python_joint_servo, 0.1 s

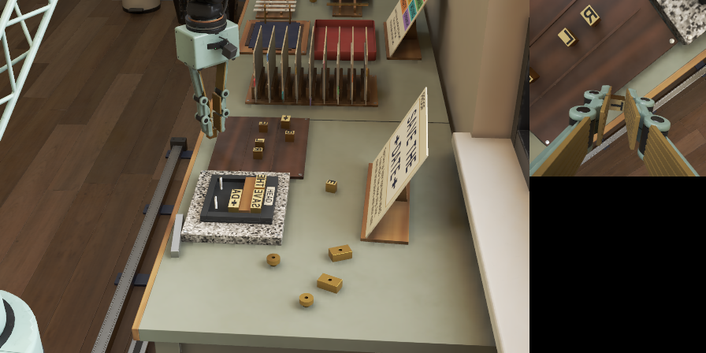R joints 18 40 97 0 42 116, 801 -248 67, 1 0 -100, -72 69 -1, 20. Torso joints 54. Base. Camera -830 -664 923, 84 15 -51, 17 -99 -2
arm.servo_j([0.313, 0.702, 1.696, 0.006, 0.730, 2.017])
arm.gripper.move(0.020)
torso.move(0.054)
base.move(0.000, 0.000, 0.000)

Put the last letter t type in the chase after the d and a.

arm.servo_j([0.339, 0.677, 1.744, 0.003, 0.720, 1.669])
arm.gripper.move(0.010)
